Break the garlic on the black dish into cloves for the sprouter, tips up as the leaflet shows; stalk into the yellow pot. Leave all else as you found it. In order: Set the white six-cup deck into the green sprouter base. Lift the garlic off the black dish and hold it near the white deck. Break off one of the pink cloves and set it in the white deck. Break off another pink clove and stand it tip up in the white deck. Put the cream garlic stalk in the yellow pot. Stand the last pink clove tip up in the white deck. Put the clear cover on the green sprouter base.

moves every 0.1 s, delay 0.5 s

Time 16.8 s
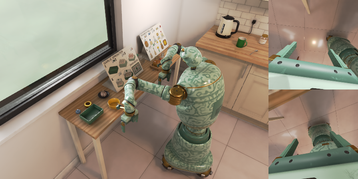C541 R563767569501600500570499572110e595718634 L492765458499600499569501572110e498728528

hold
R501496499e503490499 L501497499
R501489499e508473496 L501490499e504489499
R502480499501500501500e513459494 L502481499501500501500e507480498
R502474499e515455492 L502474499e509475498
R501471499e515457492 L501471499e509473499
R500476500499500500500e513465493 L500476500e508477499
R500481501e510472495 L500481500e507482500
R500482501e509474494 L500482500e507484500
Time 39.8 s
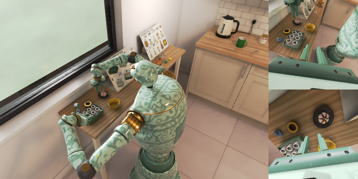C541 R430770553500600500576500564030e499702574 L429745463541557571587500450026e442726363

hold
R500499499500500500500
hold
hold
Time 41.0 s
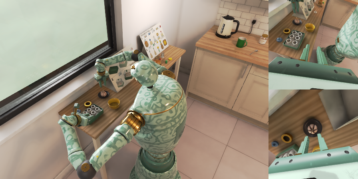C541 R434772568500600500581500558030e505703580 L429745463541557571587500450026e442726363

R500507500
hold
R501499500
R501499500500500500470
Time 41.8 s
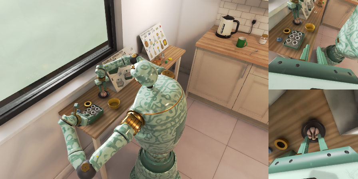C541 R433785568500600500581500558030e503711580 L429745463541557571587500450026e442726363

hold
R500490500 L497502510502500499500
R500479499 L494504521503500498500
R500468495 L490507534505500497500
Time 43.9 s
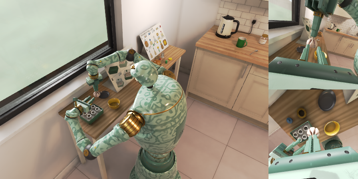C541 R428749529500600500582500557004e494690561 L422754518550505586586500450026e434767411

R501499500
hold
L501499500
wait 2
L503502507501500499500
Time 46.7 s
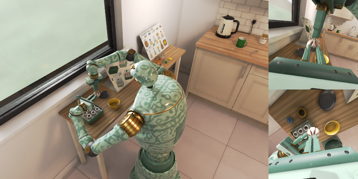C541 R428748528500600500582500557004e494689560 L426756525550504586586499450018e435769417

L490507486493500504500
L493512494487500508500
L495515500484500509500e487483500
L496515503483500509500
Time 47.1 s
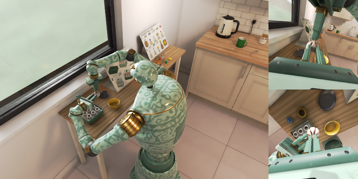C541 R428749528500600500582500558004e494690561 L426755525550503586586499449018e435769417

L496515504483500510500
L496515503484500510500
L497518503485499509500
L497522502485499508500
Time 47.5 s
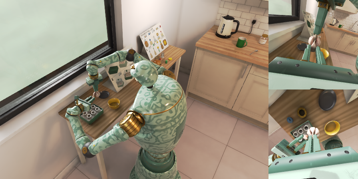C541 R428749528500600500582500557004e494690561 L422759521550518585586499450018e432764413

L498522501490500506500
L499519501495500504500
L500511500
hold
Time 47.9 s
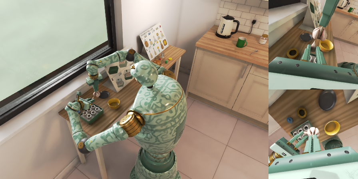C541 R428749528500600500582500557004e494690561 L420766522545544578586500450018e426757415

hold
L501499500
L501499500
hold
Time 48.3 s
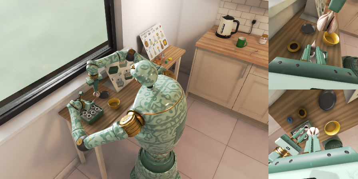C541 R428749528500600500582500557004e494690561 L419775523541557571587500450018e425754418

hold
L500502499505500497500
L499505499510500494500
L498508498511500494500
L498509499509500495500
L500510499506500497500
L501509500
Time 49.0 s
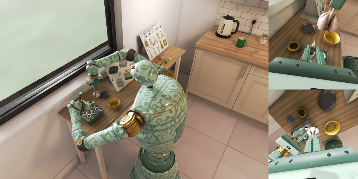C541 R428749528500600500582500557004e494690561 L419775523541557572587500450018e425754418

L501505500
hold
hold
hold
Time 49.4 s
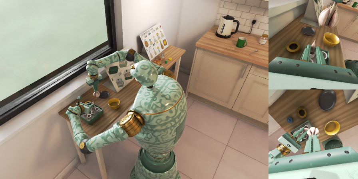C541 R428749528500600500582500557004e494690561 L418778523545543578587500450018e429760416

R501499500500507500500 L500499500500500500510
R501499500500514500500 L500498499500500500508
R500499500500521500500 L499489497
R500499500500524500500 L498478494
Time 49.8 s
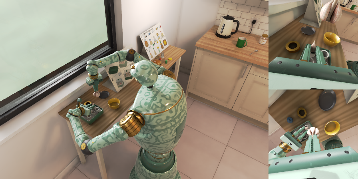C541 R428749528500600500582500557004e494690561 L418781523545541579587500450018e430762416

R501499500500520500500 L501466491
R501499500500514500500 L506459491
L512458492
R501499499500502500500 L516460494
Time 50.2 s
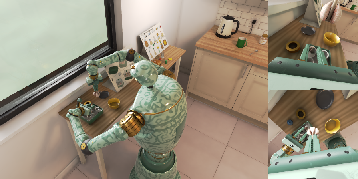C541 R428749528500600500589500546004e494690561 L418780522546541579587500450026e430762416

L514469495
L510479497500501499500
L506489498
R500500500
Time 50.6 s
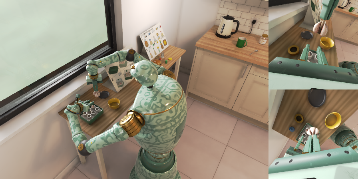C541 R428749528500600500598500521004e494690561 L419765519545541579587500451026e427757412

L501499500500500500500
hold
hold
hold
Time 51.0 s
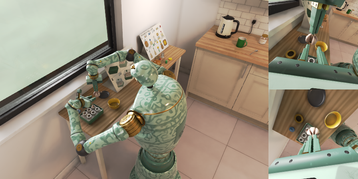C541 R428749528500600500598500520004e494690560 L424754517546541579587499450026e425753410

hold
R501499500
R502498500
hold
R501499499
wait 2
L504501506
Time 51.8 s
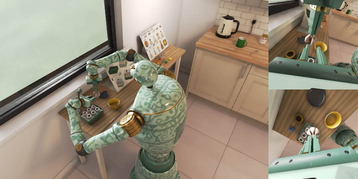C541 R428749528500600500598500520004e494690561 L424754517546541579587499450026e425753410

L507502512
L508502513500500501500
L506502511
L506501509
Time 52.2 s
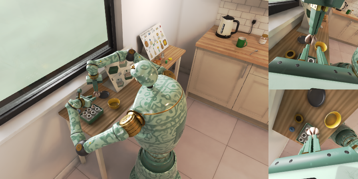C541 R428749528500600500598500520004e494690561 L424754517546541579587499450026e425753410

L505501508
L505501507
L504501506
hold
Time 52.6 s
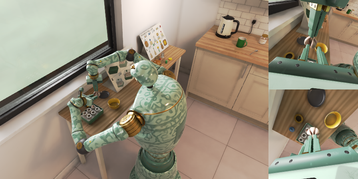C541 R428749528500600500598500520004e494690561 L427755522546541579587500450026e425754413

L501500501
L501499500500500500484
hold
hold
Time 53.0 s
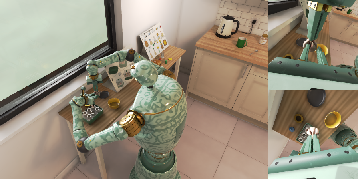C541 R428749528500600500598500520004e494690561 L429755525546541579587500450026e425754416

hold
hold
hold
L500498500
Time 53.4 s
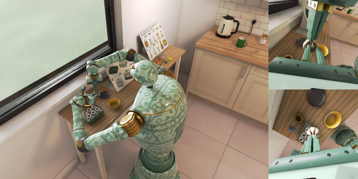C541 R428749528500600500598500520004e494690561 L429756526546541579587500450016e425755416

L500496500
L501495500
L501495500
hold
L500499498
L500500489
L499503481499500501500
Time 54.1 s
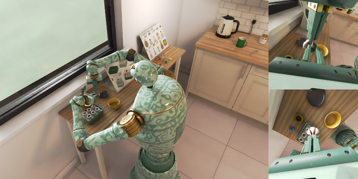C541 R428748528500600500598500520004e494690561 L429755526546541579587500450016e425754417

L499516480495500503500e503501484
L499530484491500505500e502501489
L501537490490500506500
L501537494491500505500
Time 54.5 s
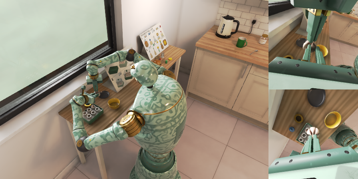C541 R428749528500600500598500520004e494690561 L429754525546541579587500450016e425754416

L501529497494500503500
L501520498497500502500
L501510499
hold
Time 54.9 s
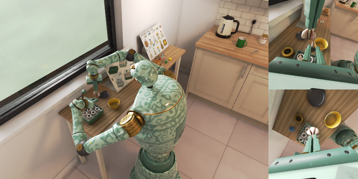C541 R428749528500600500598500520004e494690561 L428763518543550575587500450016e426754410

L500500500
hold
hold
hold
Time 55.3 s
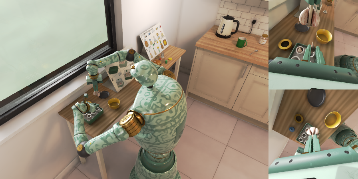C541 R428749528500600500598500520004e494690561 L429774516541557571587500450016e427756409

L501507500
L501515500
L500516500
L500512499
L501506499
hold
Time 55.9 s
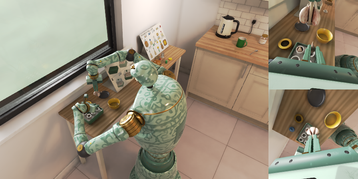C541 R428749528500600500598500520004e494690561 L428774516541557571587500450016e427756409

L500499500
hold
hold
hold
